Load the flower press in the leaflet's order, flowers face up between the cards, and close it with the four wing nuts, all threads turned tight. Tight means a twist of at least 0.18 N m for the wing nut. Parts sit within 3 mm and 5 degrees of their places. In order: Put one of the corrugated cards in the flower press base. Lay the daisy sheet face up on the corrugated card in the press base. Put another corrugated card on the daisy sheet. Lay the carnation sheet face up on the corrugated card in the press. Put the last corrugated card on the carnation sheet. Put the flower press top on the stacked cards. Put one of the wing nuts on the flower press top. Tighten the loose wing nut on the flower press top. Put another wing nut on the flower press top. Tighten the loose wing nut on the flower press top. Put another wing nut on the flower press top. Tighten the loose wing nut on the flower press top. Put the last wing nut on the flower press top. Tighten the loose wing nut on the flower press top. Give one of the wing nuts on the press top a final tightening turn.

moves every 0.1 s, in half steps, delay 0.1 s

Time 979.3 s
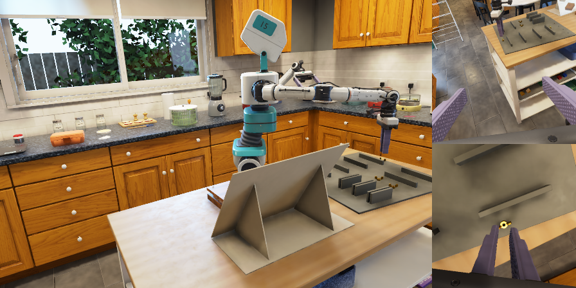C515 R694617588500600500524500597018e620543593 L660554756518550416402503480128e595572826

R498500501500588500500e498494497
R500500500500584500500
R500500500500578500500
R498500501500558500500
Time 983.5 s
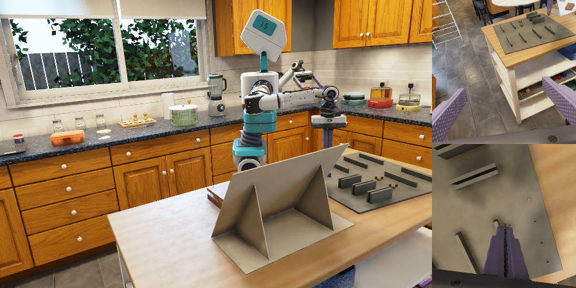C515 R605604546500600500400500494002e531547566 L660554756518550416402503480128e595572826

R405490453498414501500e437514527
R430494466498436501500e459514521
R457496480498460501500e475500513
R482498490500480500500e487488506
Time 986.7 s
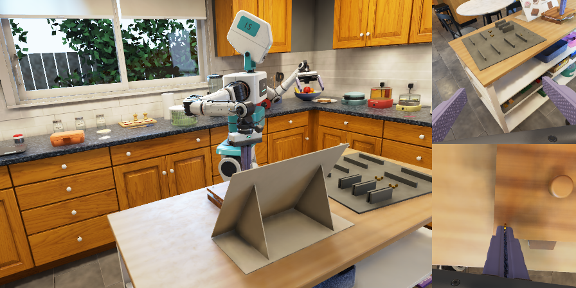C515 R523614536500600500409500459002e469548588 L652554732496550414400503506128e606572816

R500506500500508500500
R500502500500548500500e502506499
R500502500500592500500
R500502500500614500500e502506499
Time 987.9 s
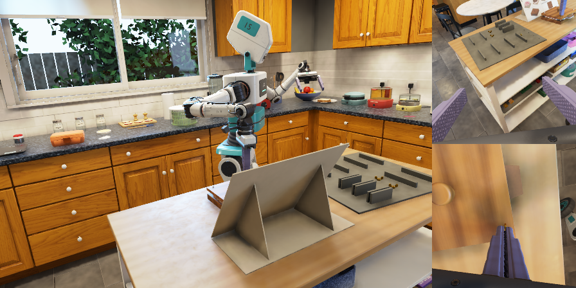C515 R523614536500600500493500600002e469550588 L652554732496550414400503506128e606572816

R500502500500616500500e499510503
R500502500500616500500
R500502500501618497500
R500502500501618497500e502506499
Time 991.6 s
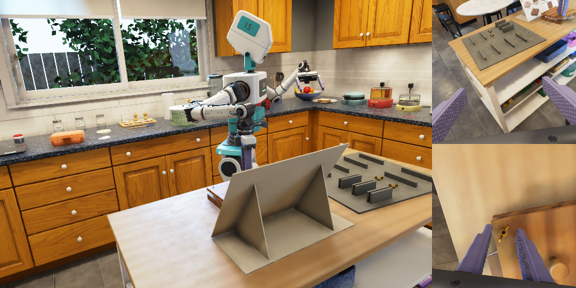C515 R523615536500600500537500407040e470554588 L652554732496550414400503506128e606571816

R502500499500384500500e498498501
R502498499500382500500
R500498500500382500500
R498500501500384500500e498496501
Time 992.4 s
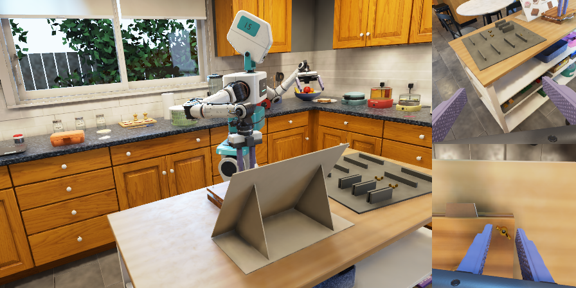C515 R523614536501600500583499555040e469551588 L652554732496550414400503506128e606572816

R500500500500382500500
R500500500500382500500e500498500
R500500500500384500500
R500500500500384500500e500498500
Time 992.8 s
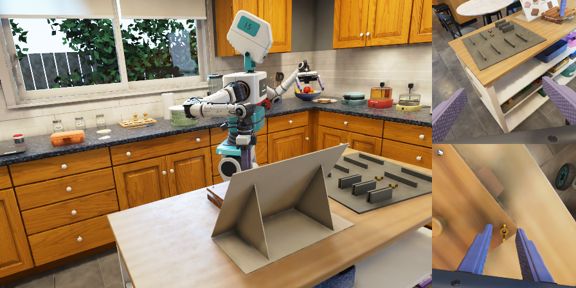C515 R523614536501600500509500600040e469550588 L652554732496550414400503506128e606571816

R500500500498384501500
R500500500498384501500e498498501
R500500500500382500500
R500500500500382500500
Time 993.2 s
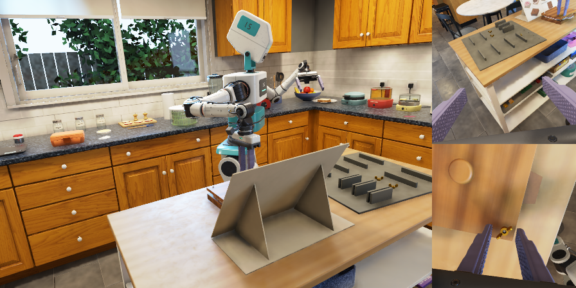C515 R523614536500600500428500570040e470549588 L652554732496550414400503506128e606572816

R500500500500384500500e500500500
R500498500500384500500
R500500500500384500500
R500500500500410500460
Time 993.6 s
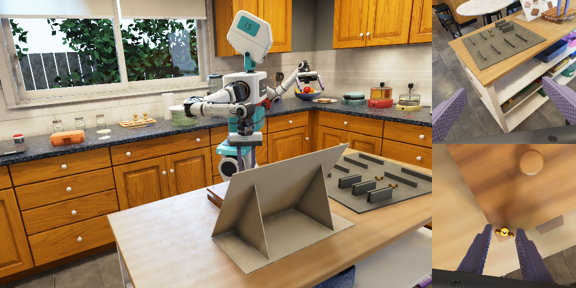C515 R523614536500600500401500488040e469548588 L652554732496550414400503506128e606572816

R500500500500456500500e502504499
R500500500
hold
hold
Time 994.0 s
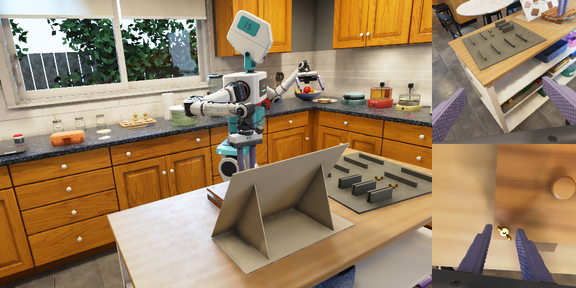C515 R523614536499600500409499459028e470549588 L652554732496550414400503506128e606571816

hold
hold
hold
hold
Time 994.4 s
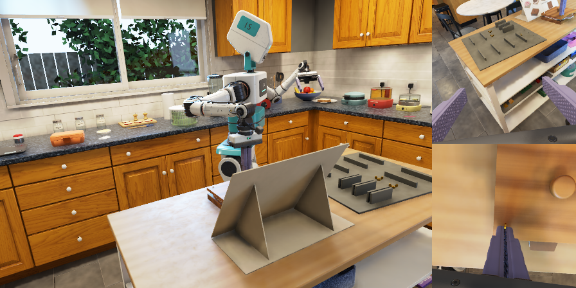C515 R523614536499600500409500459002e470549588 L652554732496550414400503506128e606571816

hold
R500500500500526500500
R500500500500574500500
R500500500500606500500e500502500
R500500500500614500500
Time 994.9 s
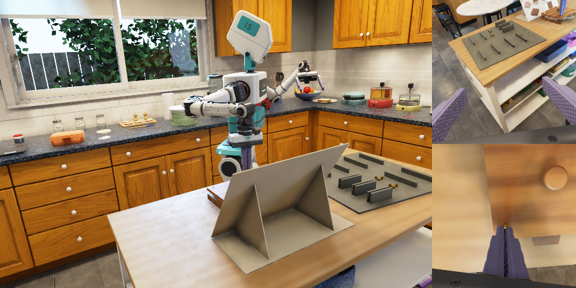C515 R523614536500600501400500495002e470549588 L652554732496550414400503506128e606572816

R500500500500616500500e498510504
R500500500500618500500
R500500500500618500500
R500500500500616500500e502504499
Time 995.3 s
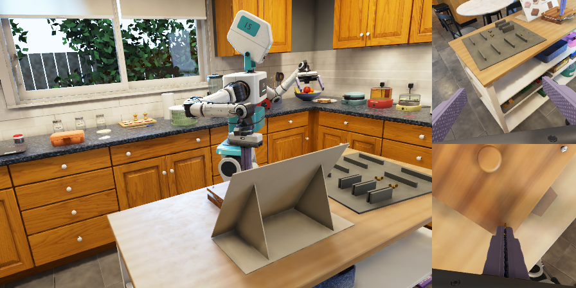C515 R523614536500600501433500574002e469549588 L652554732496550414400503506128e606571816

R500500500500616500500
R500500500500618500500e503508498
R500500500500618500500
R500500500500616500500e502504499
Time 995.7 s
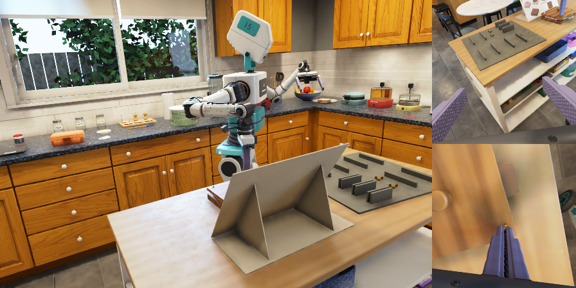C515 R524614536500600500516500599002e469551588 L652554732496550414400503506128e606572816

R500500500500616500500
R500500500502618499500e503506498
R500500500502618499500
R500500500500616500500e499510503
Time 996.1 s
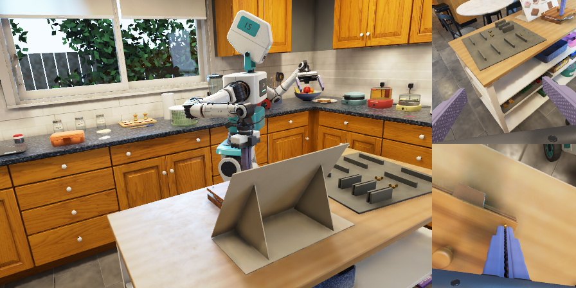C515 R523614536500600500587500550002e469552588 L652554732496550414400503506128e606571816

R500500500500616500500
R500500500502618499500
R501500502500618500500e502506499
R501500502500616500500
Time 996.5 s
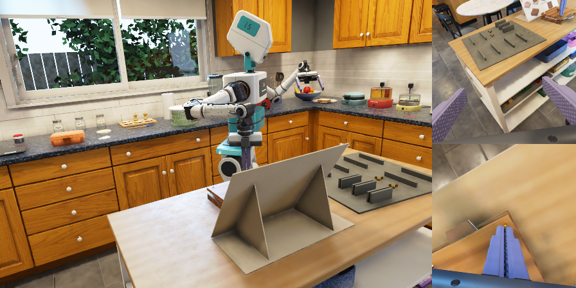C515 R523614536500600500597500475002e470552588 L652554732496550414400503506128e606571816

R501500502502616499500e501510502
R501500502499618498500
R501500502499618498500e501510502
R500500500502616499500
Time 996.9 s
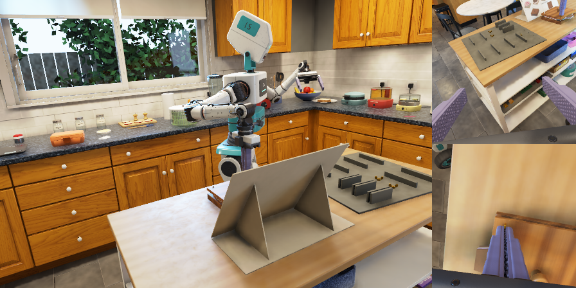C515 R523614536499600499541500409002e470554588 L652554732496550414400503506128e606571816

R500500500502590499500
R500500500500544500500
hold
hold
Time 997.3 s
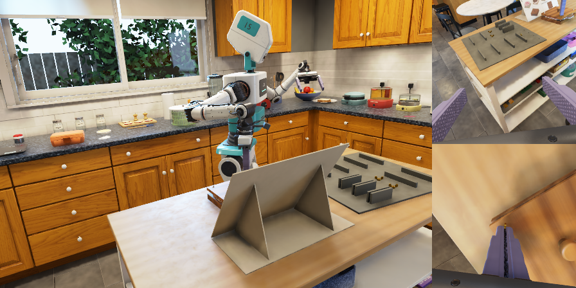C515 R523614536499600500479500402002e470555588 L652554732496550414400503506128e606571816

R502500499500500500538
hold
hold
hold
hold
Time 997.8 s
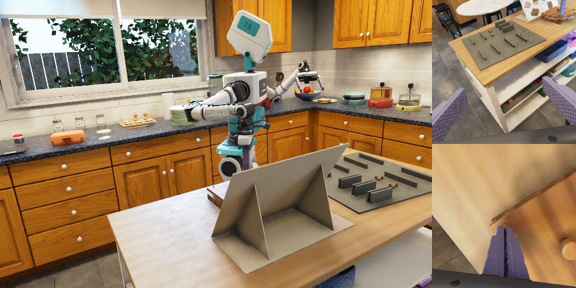C515 R524614536500600500479500402023e470554588 L652554732496550414400503506128e606571816

hold
R498500501500492500500
R498500501500450500500e498506504
R500500500500406500500
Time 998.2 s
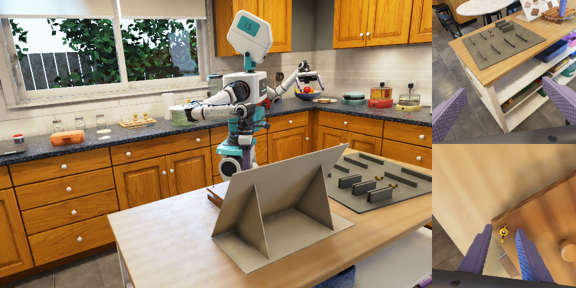C515 R523614536500600500495500400040e470555588 L652554732496550414400503506128e606571816

R500502500500388500500
R500500500500384500500e497496502
R500500500500382500500
R500500500500382500500e497496502
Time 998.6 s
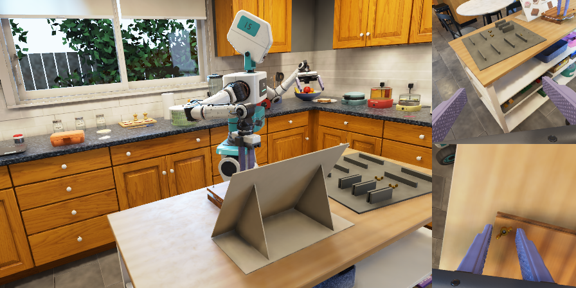C515 R523615536500600500565500424040e470554588 L652554732496550414400503506128e606571816

R501500502500384500500
R500500500500384500500e498498501
R500500500500382500500
R500500500500384500500
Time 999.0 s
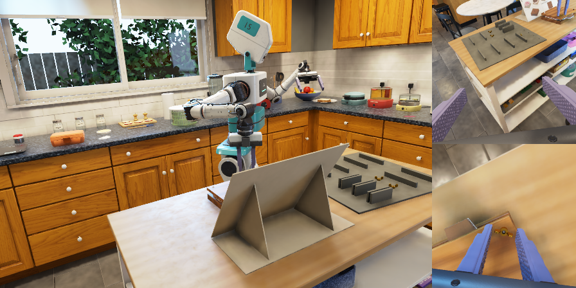C515 R523615536501600500599499515040e469552588 L652554732496550414400503506128e606572816

R500500500500384500500e502492496
R500500500500384500500
R500500500500382500500e500500500
R500500500498382501500
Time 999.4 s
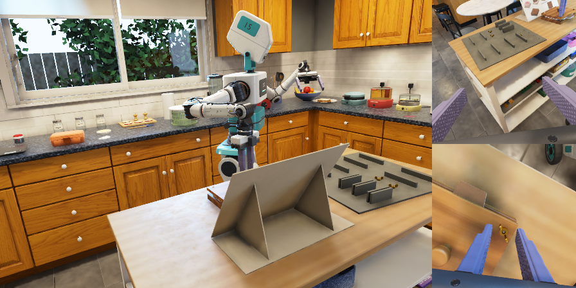C515 R523615536501600500560499580040e469551588 L652554732496550414400503506128e606572816

R500500500498384501500e500498500
R500500500500384500500
R500500500500384500500
R500500500500384500500e500498500
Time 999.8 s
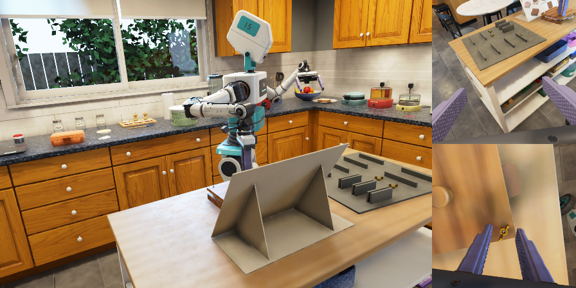C515 R523615536501600500476500597040e469550588 L652554732496550414400503506128e606571816

R500500500500382500500
R500500500500382500500e498498501
R500500500498384501500
R502500499500384500500e498498501
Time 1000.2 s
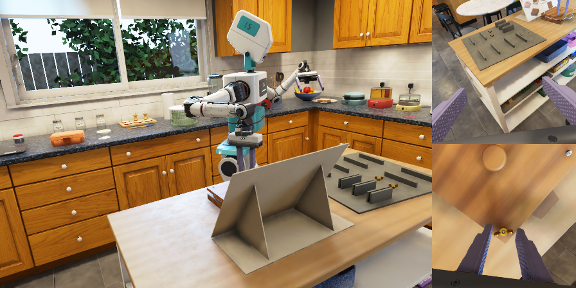C515 R523615536500600501409500542040e470549588 L652554732496550414400503506128e606572816

R500500500500384500500
R500500500500392500460
R500500500500432500500
R500500500500476500500e502504499
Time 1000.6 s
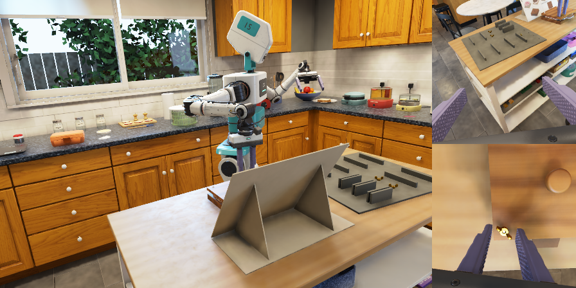C515 R523615536499600500408499460029e469547588 L652554732496550414400503506128e606572816

hold
hold
hold
hold
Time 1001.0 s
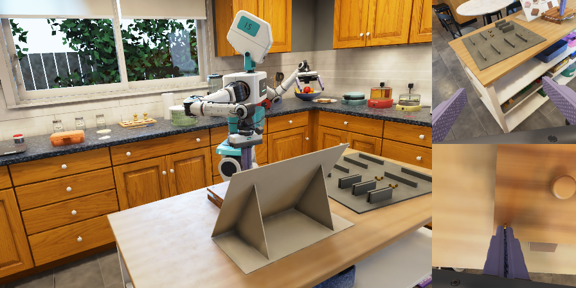C515 R523615536499600500409500459002e469548588 L652554732496550414400503506128e606571816

hold
R500500500500508500500
R500500500500550500500
R500500500500594500500e502504499
R500500500500612500500
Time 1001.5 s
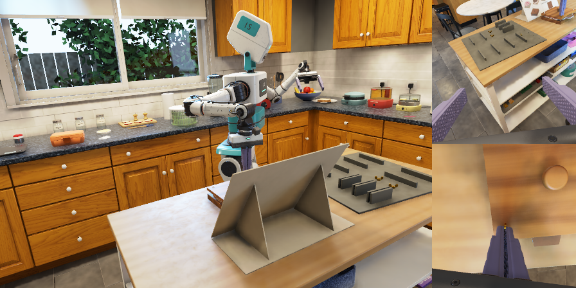C515 R523615536500600500400500495002e470549588 L652554732496550414400503506128e606572816

R500500500500616500500e502504499
R500500500500616500500
R500500500500616500500e502506499
R500500500500618500500
